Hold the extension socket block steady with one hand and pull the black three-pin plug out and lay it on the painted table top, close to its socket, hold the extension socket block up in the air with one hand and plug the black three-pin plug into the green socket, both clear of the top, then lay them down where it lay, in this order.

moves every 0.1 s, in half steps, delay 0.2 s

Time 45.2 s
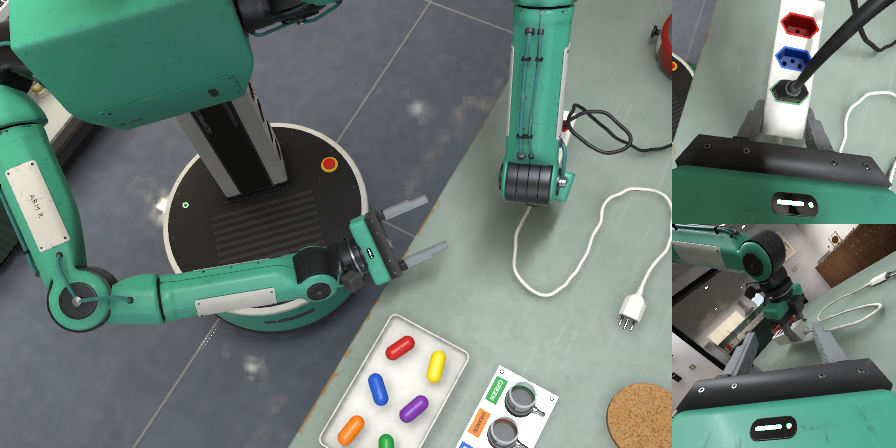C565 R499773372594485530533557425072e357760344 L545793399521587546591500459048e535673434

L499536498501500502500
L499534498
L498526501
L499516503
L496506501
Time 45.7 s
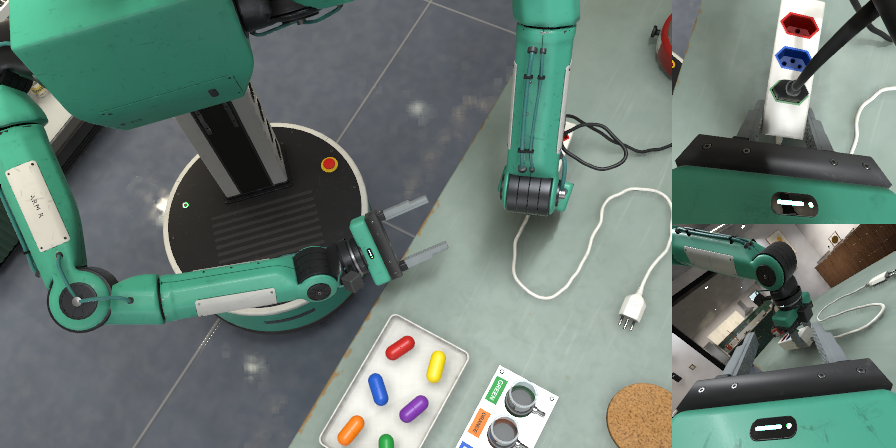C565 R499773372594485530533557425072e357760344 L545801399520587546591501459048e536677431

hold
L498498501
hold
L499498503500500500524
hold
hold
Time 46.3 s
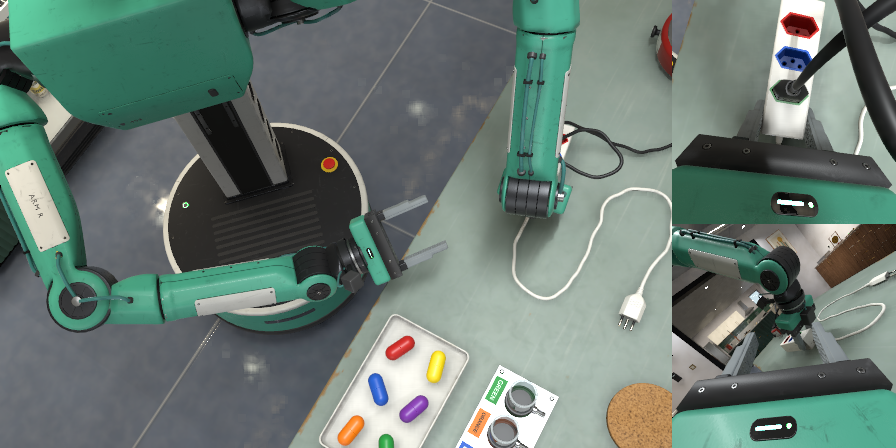C565 R499773372594485530533557425072e357760344 L545803399520587545591501459048e536679429

hold
L497494499
L494482494
L490464484
L484446472498500501500
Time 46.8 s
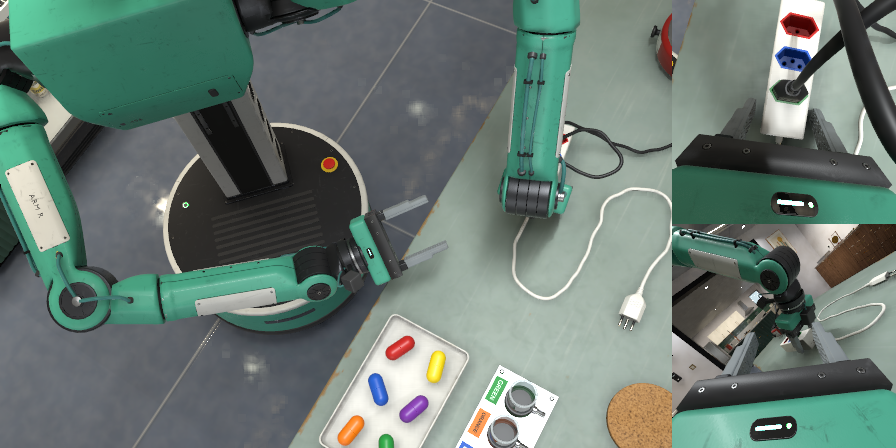C565 R499773372594485530533557425072e357760344 L545802398520587546591501459072e536679429

L480436462496500501500
L474432450492500503500
L470432438487500507500
L468434433486500507500
L469440435483500506500
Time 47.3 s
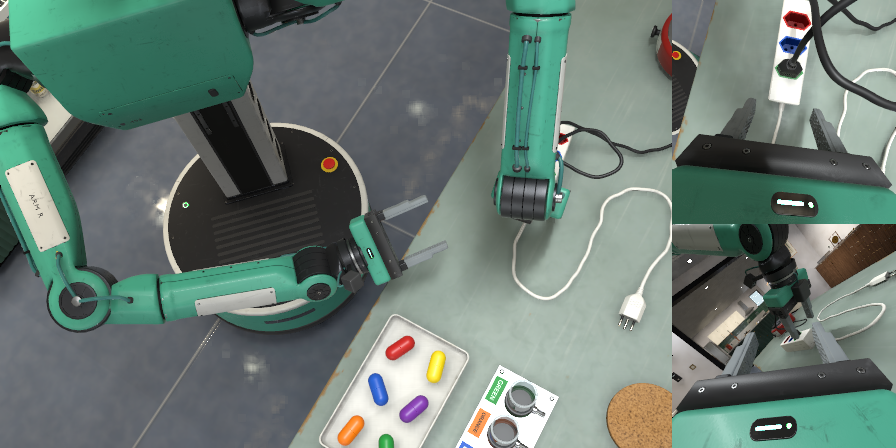C565 R499773372594485530533557425072e357760344 L540788388518589542591501459072e534672431

L474452450487500505500
L480466467491500505500
L490482484
hold
hold
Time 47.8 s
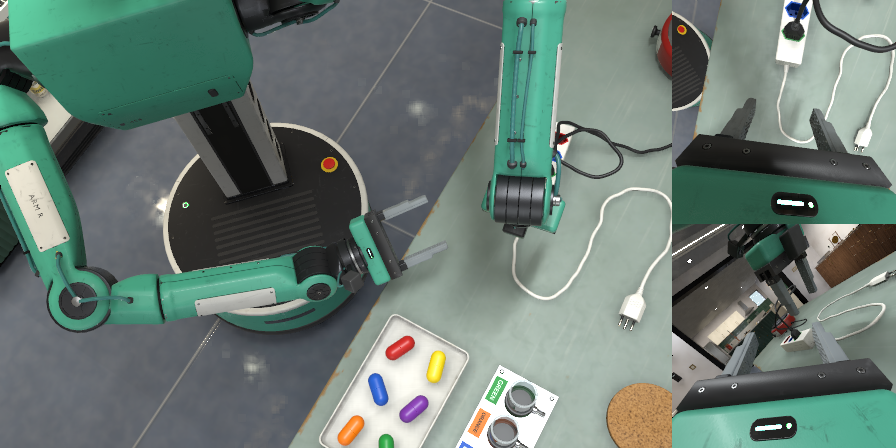C565 R499773372594485530533557425072e357760344 L534775374513594531591501459072e531668432

hold
hold
hold
hold
hold
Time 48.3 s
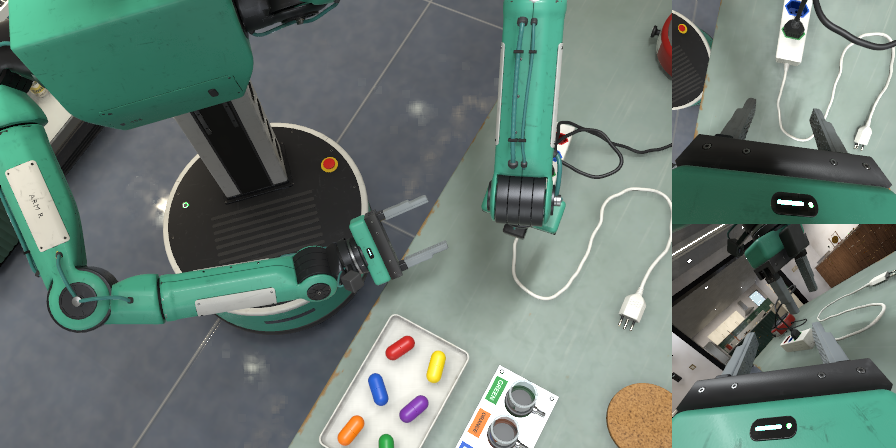C565 R499773372594485530533557425072e357760344 L534775374513594531591501459072e531668432

hold
hold
hold
hold
hold
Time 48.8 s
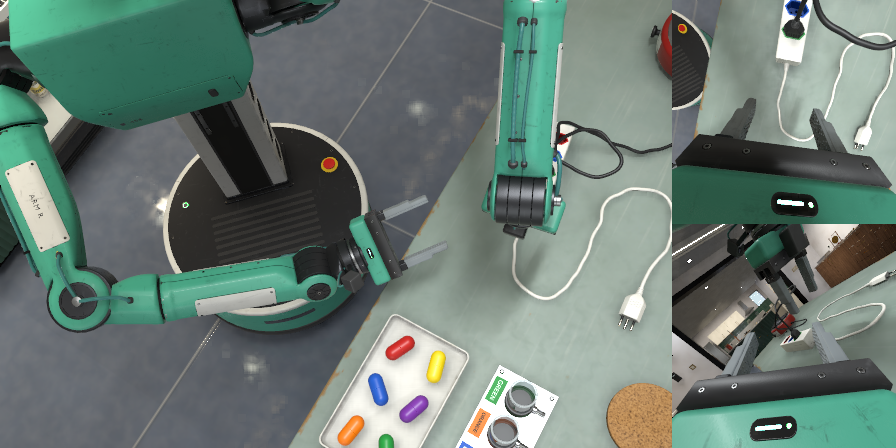C565 R499773372594485530533557425072e357760344 L534775374513594531591501459072e531668432

done
